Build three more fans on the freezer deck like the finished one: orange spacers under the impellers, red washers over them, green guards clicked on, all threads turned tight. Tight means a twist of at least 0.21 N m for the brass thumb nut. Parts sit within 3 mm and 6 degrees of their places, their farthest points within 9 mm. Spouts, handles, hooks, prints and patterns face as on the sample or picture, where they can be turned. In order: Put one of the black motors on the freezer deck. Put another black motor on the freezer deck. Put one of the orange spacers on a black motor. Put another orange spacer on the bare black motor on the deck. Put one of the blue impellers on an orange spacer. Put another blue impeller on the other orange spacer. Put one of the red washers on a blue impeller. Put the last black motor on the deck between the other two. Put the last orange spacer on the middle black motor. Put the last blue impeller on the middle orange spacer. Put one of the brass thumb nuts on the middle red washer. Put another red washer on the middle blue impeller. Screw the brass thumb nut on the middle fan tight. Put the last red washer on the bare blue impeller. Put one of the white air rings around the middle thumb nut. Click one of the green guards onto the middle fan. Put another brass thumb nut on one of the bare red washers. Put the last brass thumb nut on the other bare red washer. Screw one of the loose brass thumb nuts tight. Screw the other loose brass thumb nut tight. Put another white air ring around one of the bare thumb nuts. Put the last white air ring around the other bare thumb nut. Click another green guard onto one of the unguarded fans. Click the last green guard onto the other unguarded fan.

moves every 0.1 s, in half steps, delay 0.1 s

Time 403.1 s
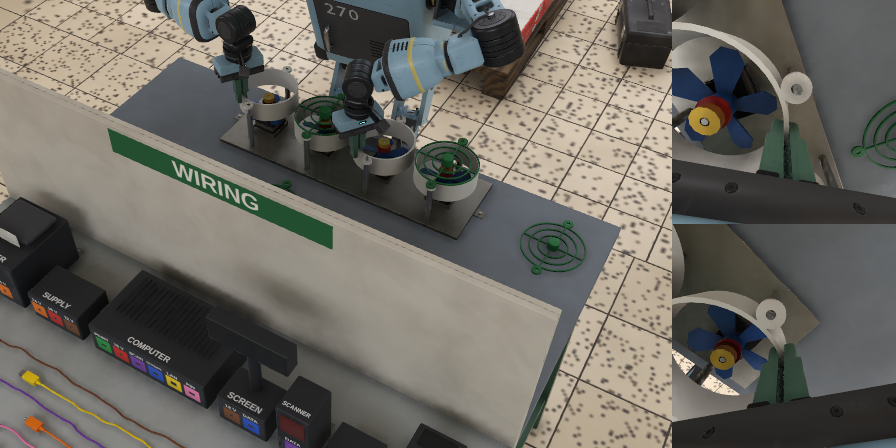C547 R442828667499600499411499455003e390785723 L514836625500600499410500457003e584751623

R500514500
R500516500
R500518500
R500520500
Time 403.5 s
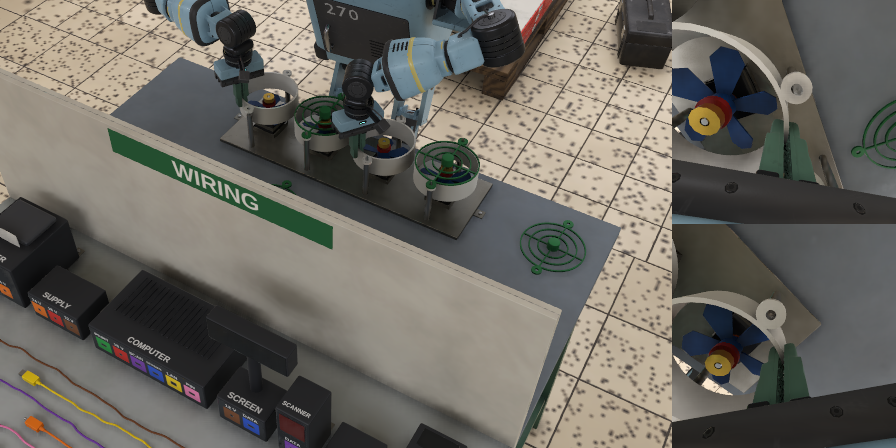C547 R442832667499600499411499455003e390786723 L514836625500600499410500457003e584751623

R500520500
hold
hold
R500504500501500501514 L500500500500500500513
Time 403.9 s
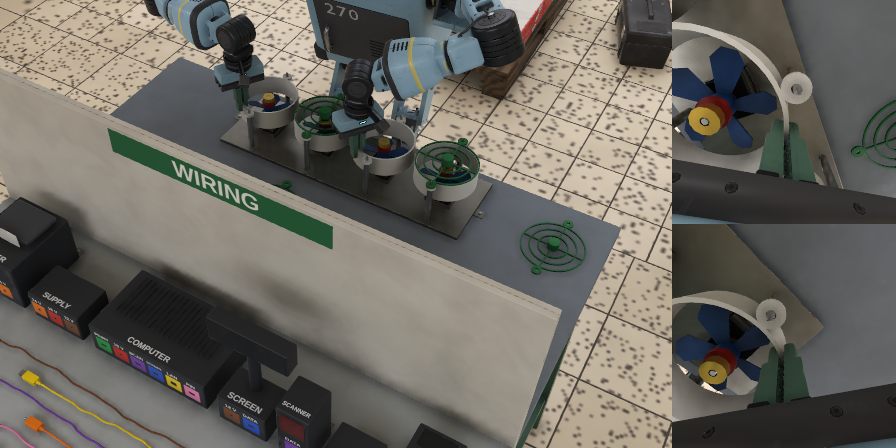C547 R442835667500600499411499455003e390788723 L514836625500600499410500457003e584751623

hold
hold
hold
R500496500 L500498500
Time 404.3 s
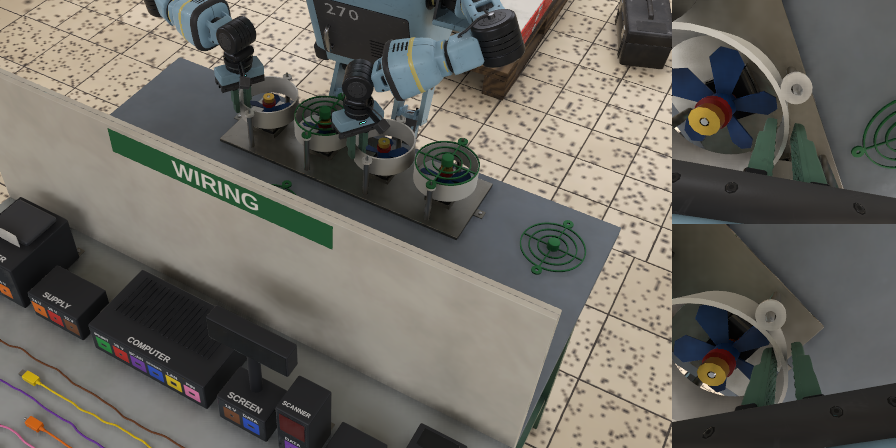C547 R442835667499600500411499455017e390788723 L514836625500600499410500457016e584751623

R500488500 L500486500
R501476499499500501531 L501470499500500500531
R505456490500498500500 L511450495500504500500
R508444476500496500500 L527436488500510500500
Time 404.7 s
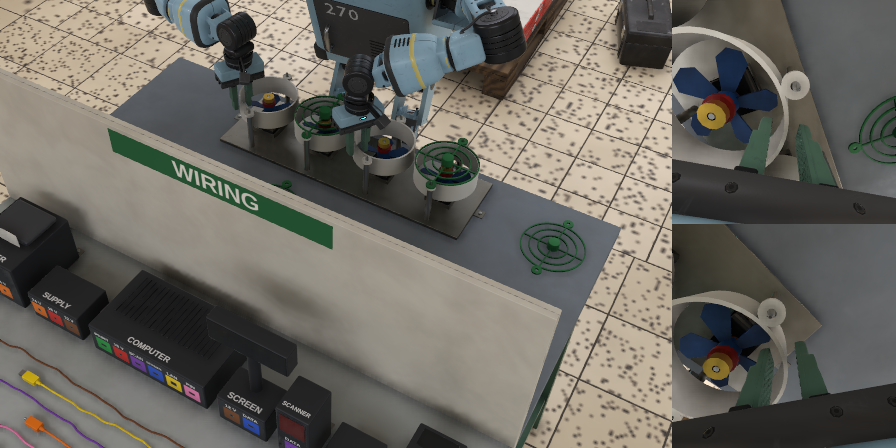C547 R442831666499600499411499455031e390787723 L514832625500600499410500457034e585750623

R516448450500490500500 L559442475500522500500
R523466426500486500500 L583456463500530500500
R529488409500484500500 L597474455500534500500e598504525
R530508403500482500500 L602486453501536499500
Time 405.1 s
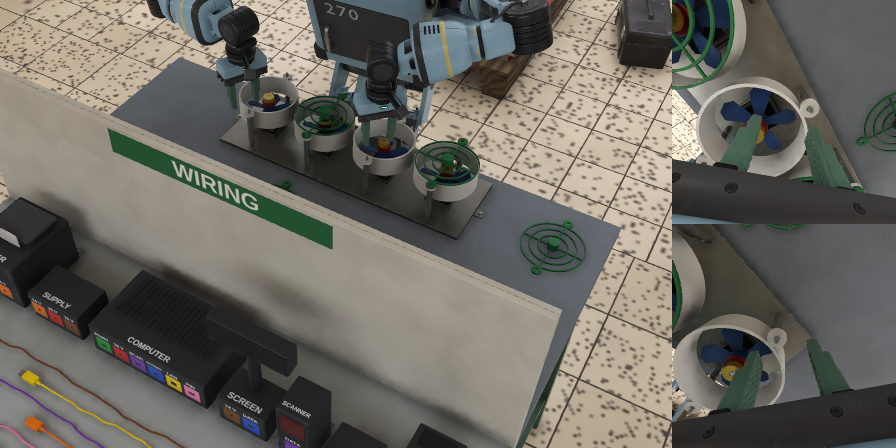C547 R446822654499600499415499448048e395782713 L528820619500600499403500474047e600747627

R528524405500482500500 L602496453501538499500
R528534407500482500500 L603504455500538500500
R527538409499482499500 L603506455500538500500
R528542410499482499500 L603508455499538499500e571526540
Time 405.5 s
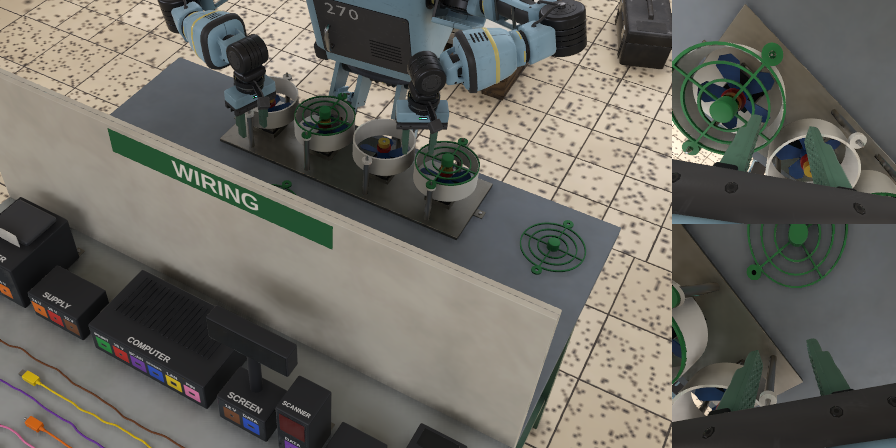C547 R453827633500600500423500436048e407783697 L551820609499600500400499502047e620752634

R527546412499484501500 L600512455499538499500e561526538
R525548413499484501500 L600514455500538500500e554528537
R523546420499484499500 L602518453500538500500
R520540431499486499500 L602518453499538499500
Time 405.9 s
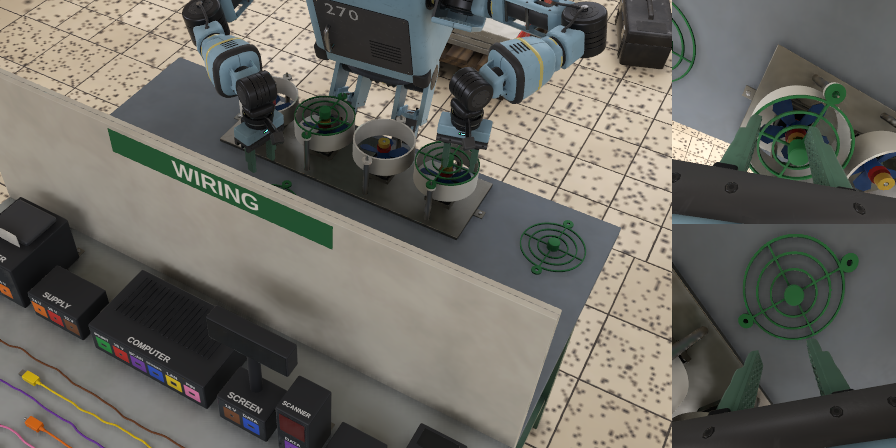C547 R458836614501600501431501427048e423785685 L573822599499600500405499530047e635759642

R514534451499492501500 L600522455499538499500
R508520471499496501500 L597522455500538500500
R502510487497498500500 L597530457500536500500
R499504496497498500500 L596536456499536499500
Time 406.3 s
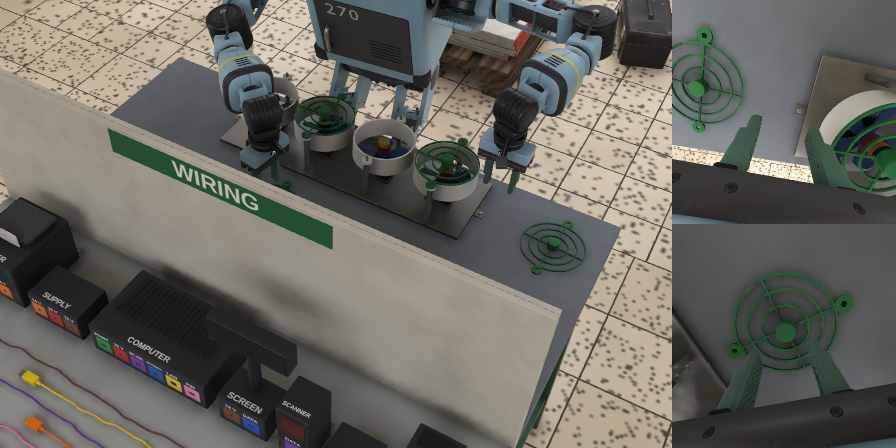C547 R461842605501600501436501423048e438786679 L596827589499600500417499555047e642765649

L595542457499536499500
L592544457500536500500
L586544460500532500500
L576538464499528499500
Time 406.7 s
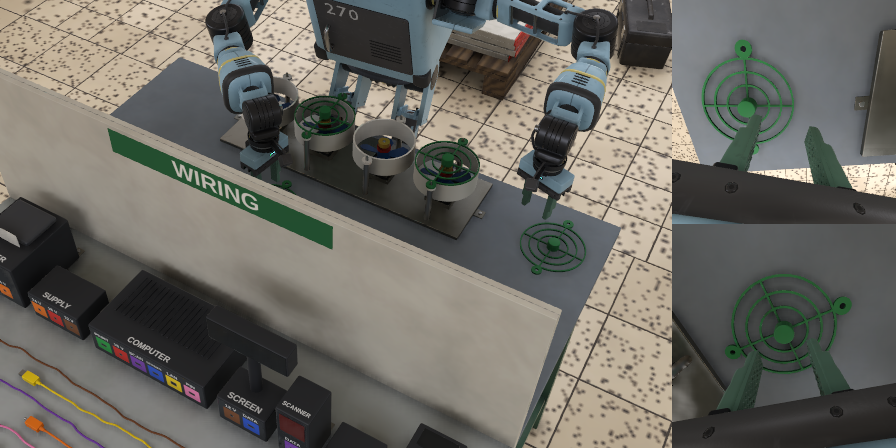C547 R461842605501600500436500423048e438786679 L616837580499600500434499575047e644769651

R500500500 L553528475499522499500
L533518485499514499500
L516508493
L503502497499502501500
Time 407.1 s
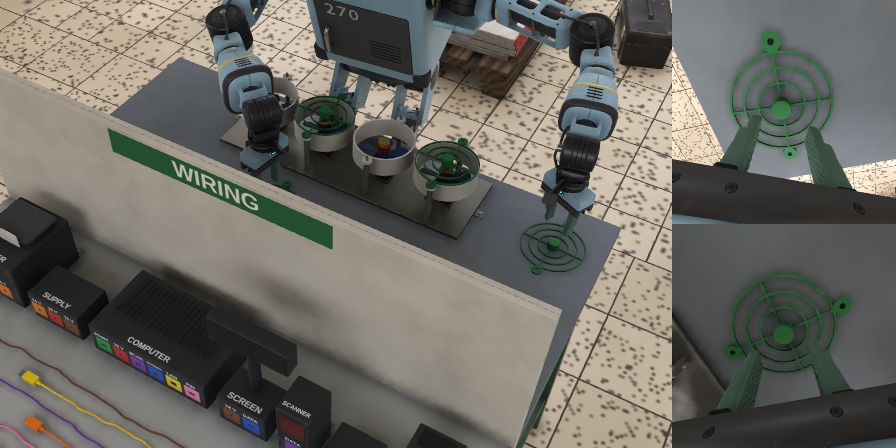C547 R461842605501600500436500423048e438786679 L627842575500600500445500583047e643770649

hold
L500500500
R500502500 L500502500
R500512500 L500512500
R500526500 L500526500
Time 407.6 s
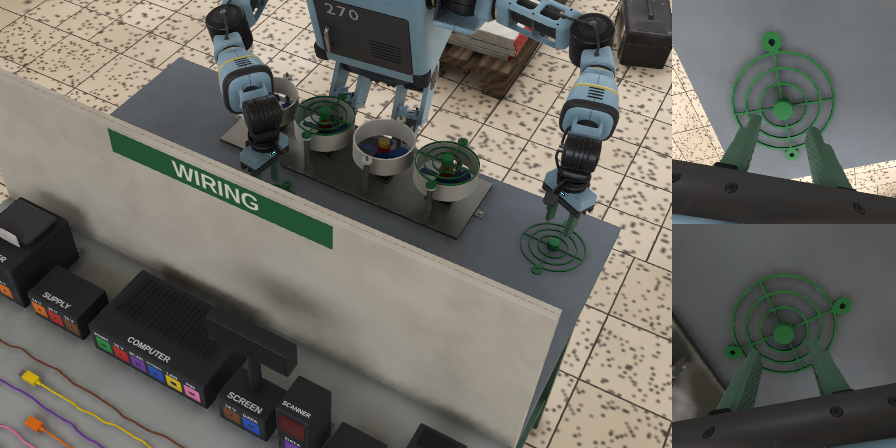C547 R461843605501600500436500423048e438786679 L627842575499600499445500584047e643770649

R501542499 L500542500501500499500
R501554499 L500554500
R500552500 L500552500
R499540501 L500540500
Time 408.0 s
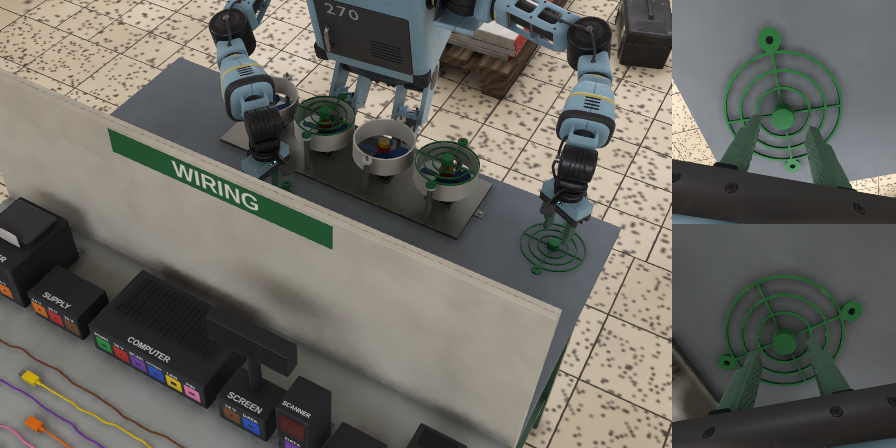C547 R461851605501600500436501423048e440790679 L627851575500600500445500584047e641772647

R500526500 L500526500
R500516500 L500516500
L500508500
hold
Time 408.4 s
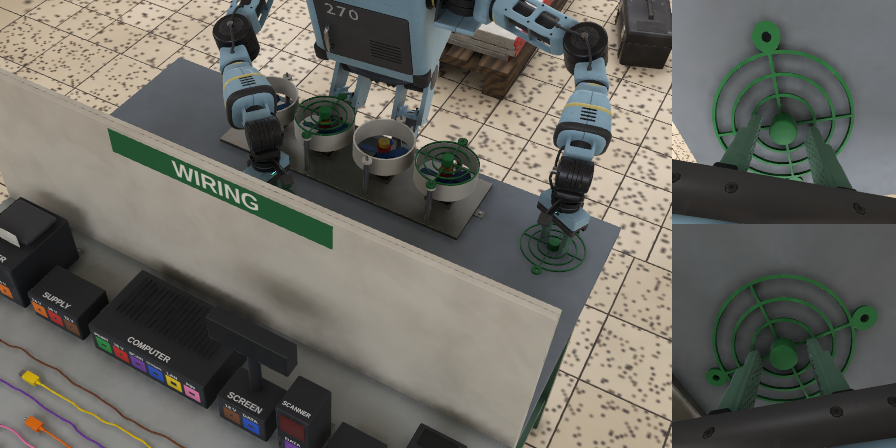C547 R461857605501600500436500423048e441793679 L627857575500600500445500584047e640774645

R500500500
R500500500500500500464 L500500500500500500464
hold
hold
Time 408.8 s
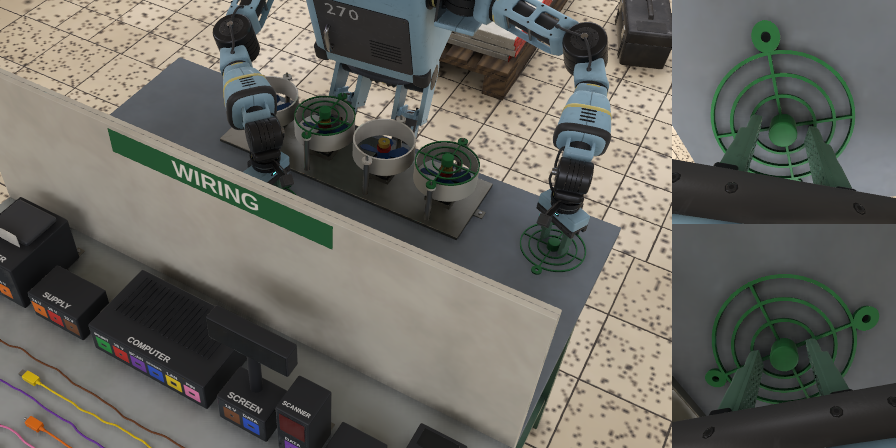C547 R461858605501600500436500423040e441793679 L627858575500600500445500584040e639774645

hold
R500498500 L500498500
R500488500 L500488500
R500474503 L497472503
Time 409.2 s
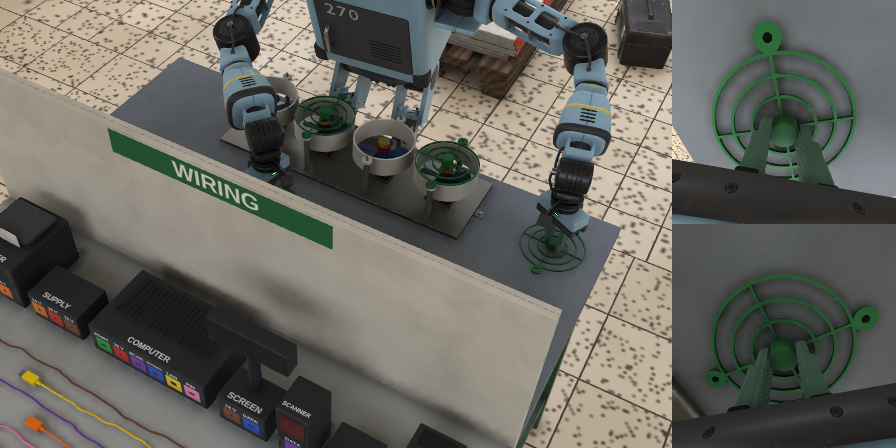C547 R461858605501600500436500423026e441793679 L627858575500600500445500584026e639774645

R500450511 L486450508
R498430521 L473432518
R496414534 L457420527500498500500
R497412547 L444418534
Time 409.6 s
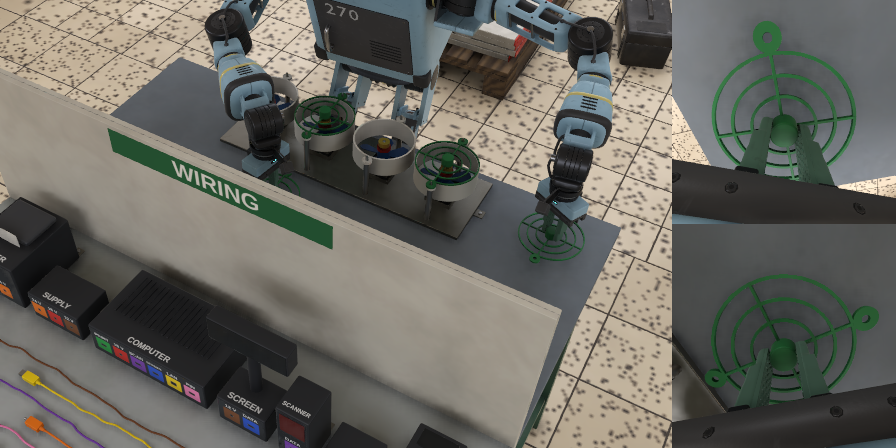C547 R461847607501600499436500423026e435789680 L624848577500600500445500584026e643772649

R498414557501502499500 L437424538
R497420566 L432432542
R495430576 L427438545500498500500
R496440583500502500500 L421446547
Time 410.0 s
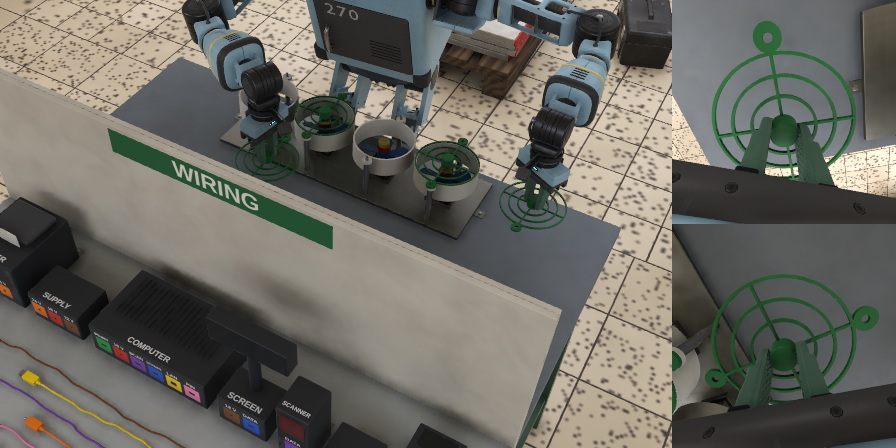C547 R461829619501600499436500424026e422782686 L610831585500600500445500583026e646770653

R496454592 L417456551503498500500
R496466598503502500500e442478546 L414464551503498500500
R496482603e443472551 L412470553501498501500e484480483
R496492606503502500500e446484554 L411476554501498501500e479476478
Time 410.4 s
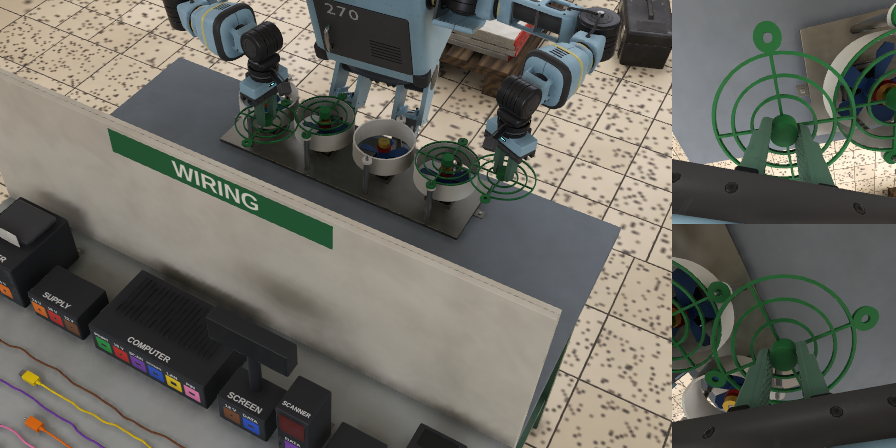C547 R460818638500600498435499424026e409778695 L593821596500600500443500582026e645768652

R496502606501502499500e453500555 L411484554e474476472
R496512603501502499500 L409492555500498500500
R497516593501502499500 L408494554
R498520582 L409500555501498501500
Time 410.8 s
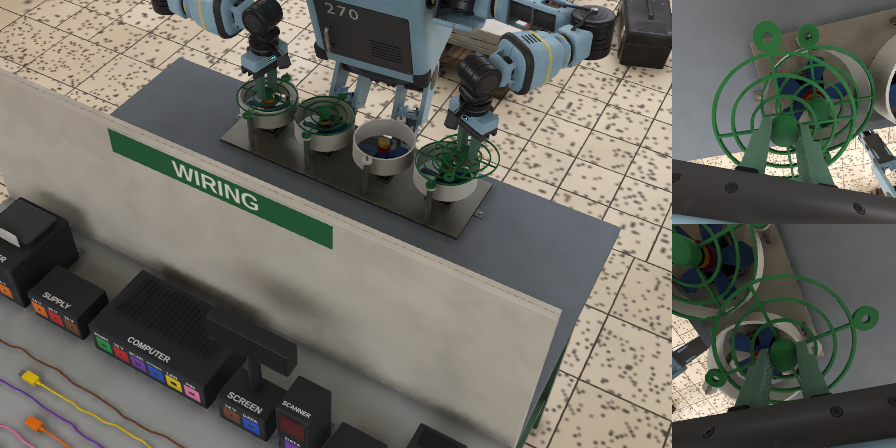C547 R459818661500600498434499425026e398776707 L573817608500600499442501581026e639763646

R498514557 L408502554501498501500e446474457
R499510534 L409508555500498500500e436472456
R500506514 L411512554500498500500e432474457
R501502504 L409512553501498501500e423482457
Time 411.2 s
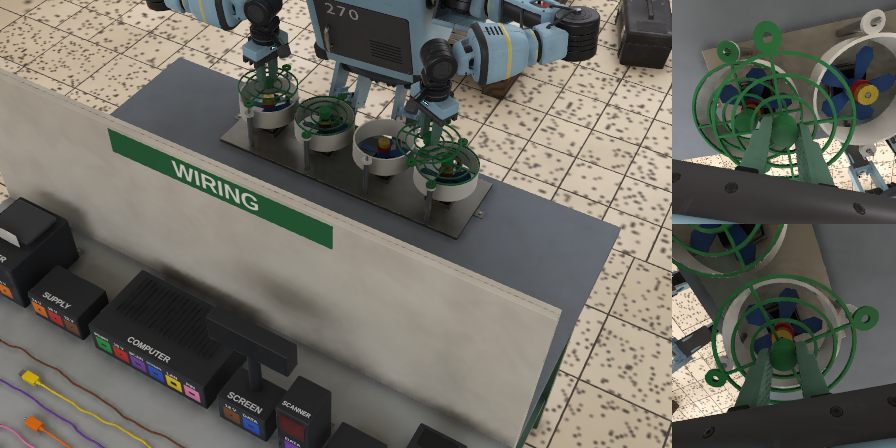C547 R459821674500600499433499425026e393779714 L553818620501600499441501581026e627757637

R500500500500502500500 L417514549501498501500e423482462
R500500500 L428516543
R500498500500500500500 L450510531
L470508520500498500500
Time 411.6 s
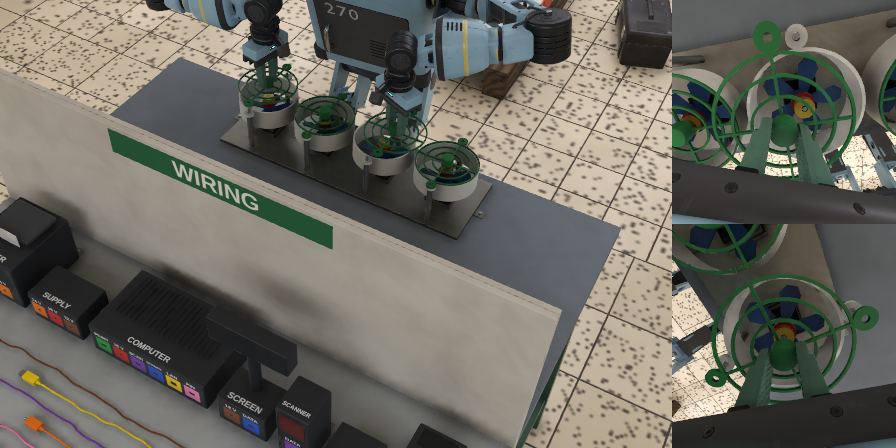C547 R459821675500600499433499426026e393778715 L535820630500600500440501580026e610753628

L486502508
hold
hold
hold
hold
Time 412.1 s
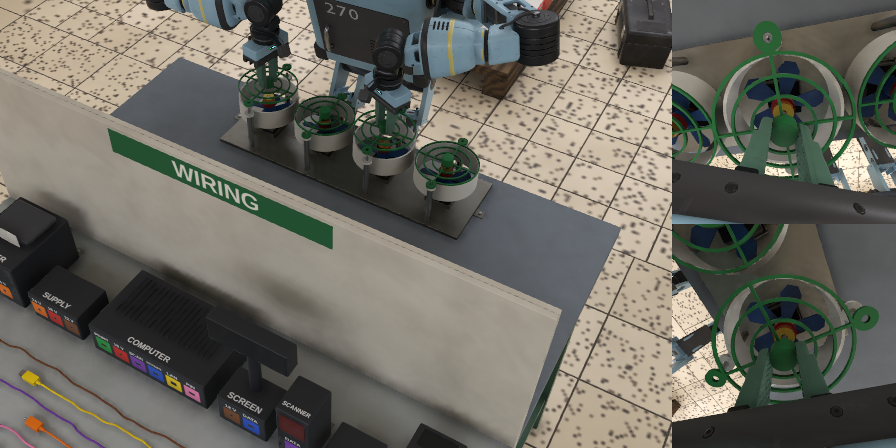C547 R459821675500600499433499426026e393778715 L530822633500600500439501579026e605753627

R500508500 L500506500
R500516500501500501500 L501514501
R499518501 L501518501
R500516500 L500516500
R500516500 L500516500
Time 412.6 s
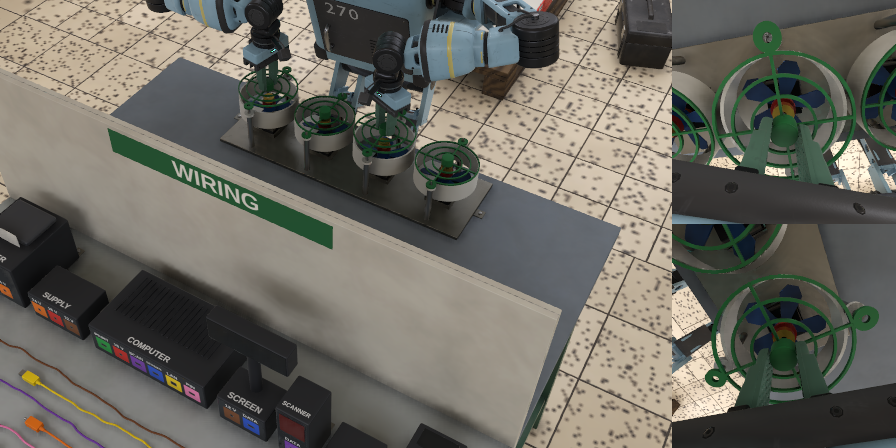C547 R459824675500600500433499426026e394780715 L531824633501600500439501579026e605755626

R500518500 L500516500
R500516500 L500516500
R500516500 L500518500
R500518500 L500520500501500501500
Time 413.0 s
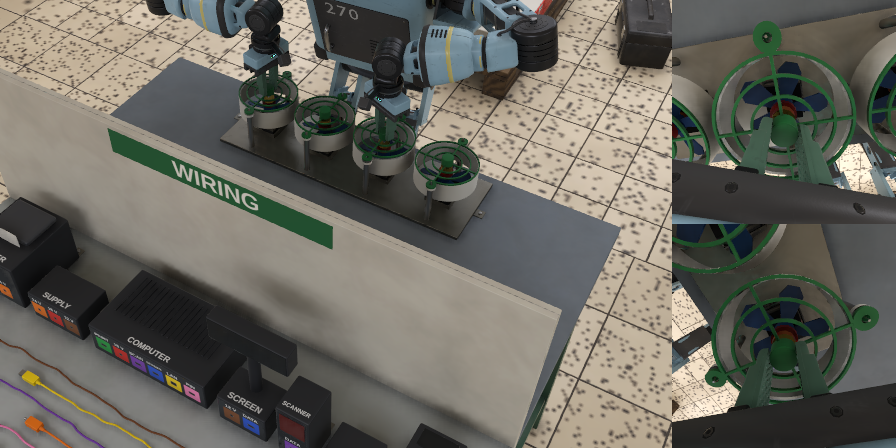C547 R459828675500600500433500426026e394782715 L530828633501600499439501579026e605756626

R499526501 L501524501
R499532501 L501530501
R500534500 L501536501
R500536500
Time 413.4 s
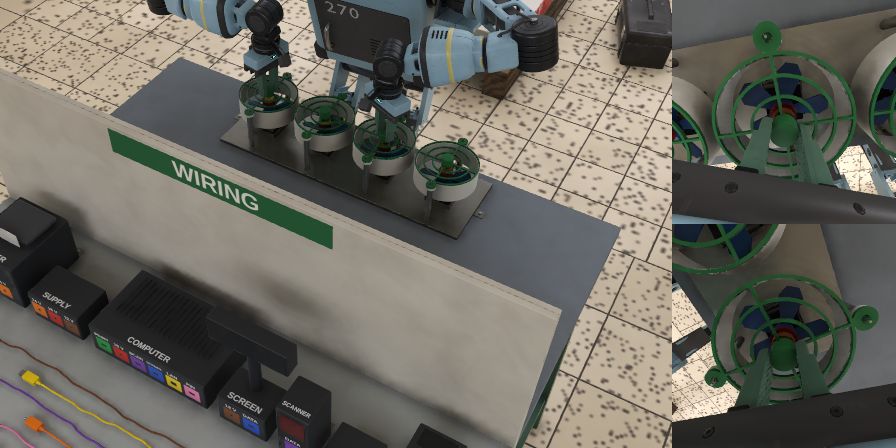C547 R459828675500600499433499426026e394782715 L530828633500600499439501579026e605757626

R500534500 L500532503
R500522500 L500522503
R500510500 L500510503e499500499
R500504500e499496499 L500502503e497494500
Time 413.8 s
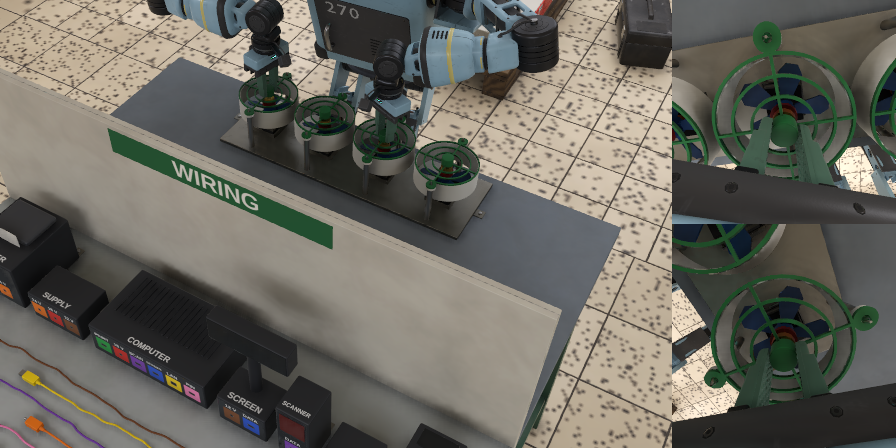C547 R459828675500600499433499426026e394783715 L530828633499600499439501579026e605757626

R500498500 L500498503
hold
hold
R500498500501500499514 L500498503501500499514
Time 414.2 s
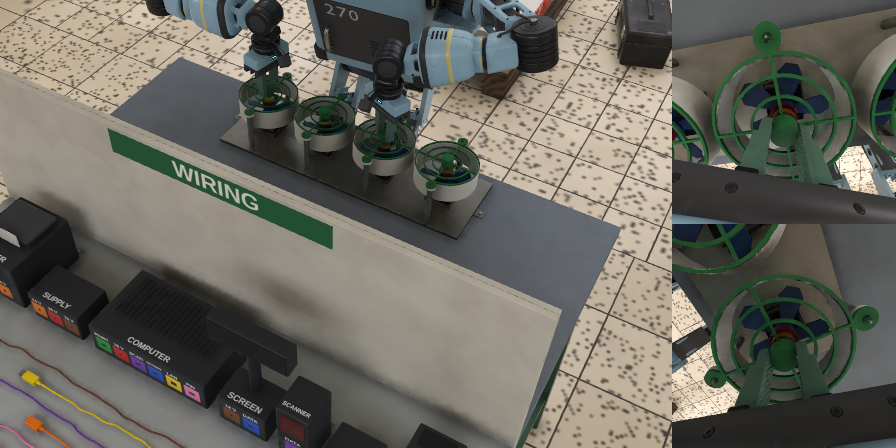C547 R459828675500600499433499426026e393782715 L530828633500600499439501579026e605756626

hold
hold
hold
R500500500 L500498500
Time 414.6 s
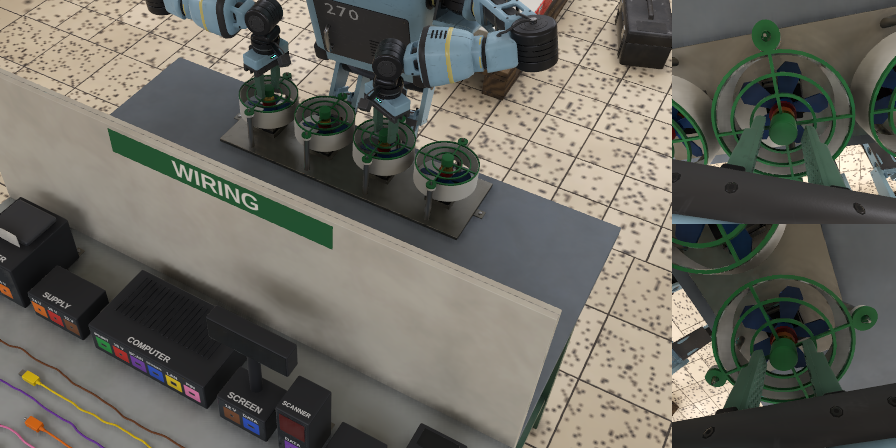C547 R459828675500600499433499426040e393782715 L530828633500600499439501579040e605756626

R500490500 L500490500
R499476501 L500476500
R500452503 L501452499
R500432500 L501432499
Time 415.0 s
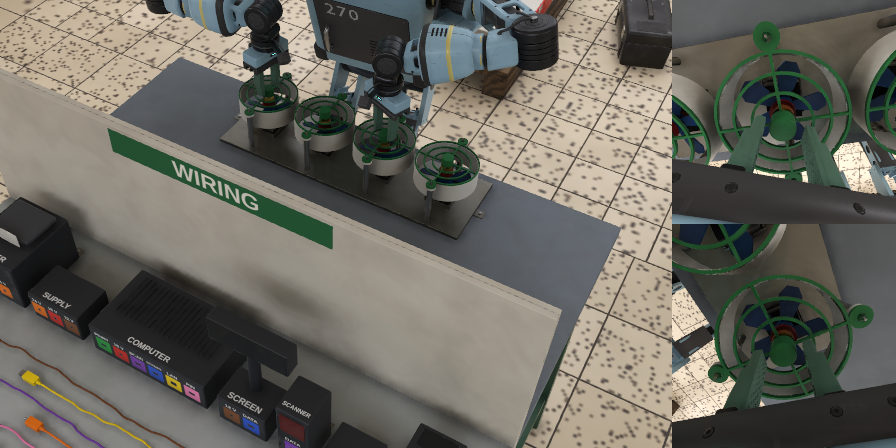C547 R458825675500600499433500426040e393780715 L530825633500600500439500579040e605755626

R501422499 L500424500
R500426500e503446494 L500428500e504464513
R500446500e503444500 L500446500
R500468500e498464504 L499466501
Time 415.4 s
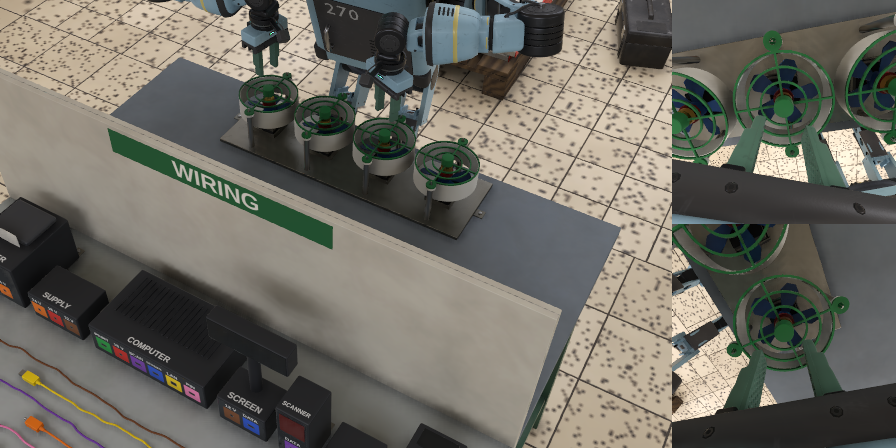C547 R459809675500600499433500426040e394771714 L531809633500600500439500579040e607748629

R500486500e501482501 L500486500
hold
L499500499
hold
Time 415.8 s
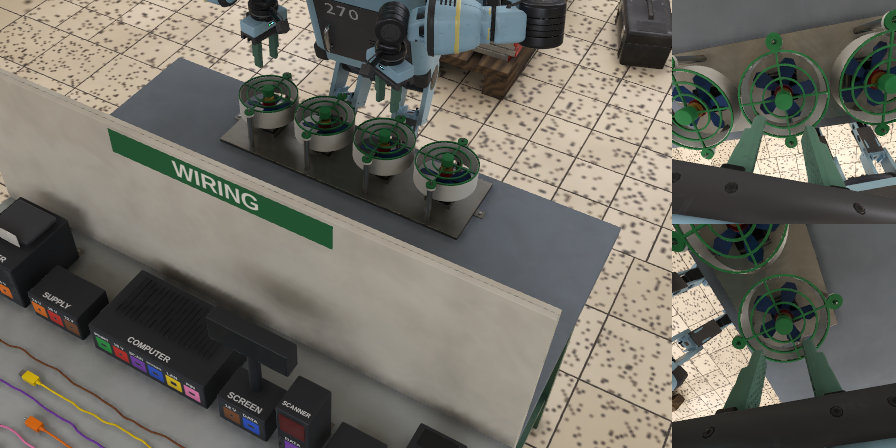C547 R459805675500600499433500426040e394765714 L531805633500600500439500579040e607746629

hold
R500500500
hold
hold
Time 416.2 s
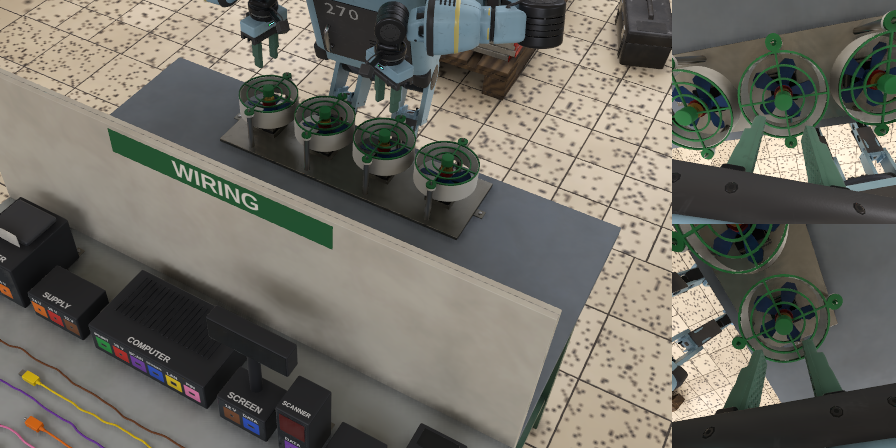C547 R459805675500600499433500426040e394766714 L530805633500600500439500579040e607746629

hold
hold
hold
hold
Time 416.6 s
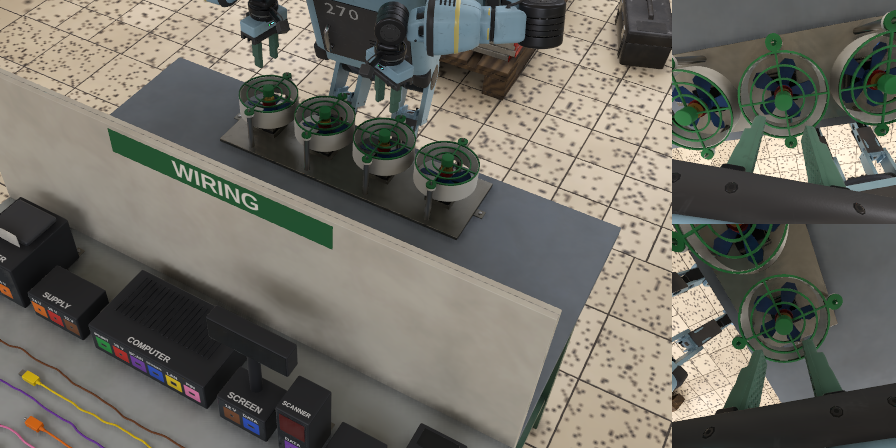C547 R459805675500600499433500426040e394766714 L530805633500600500439500579040e607746629

done
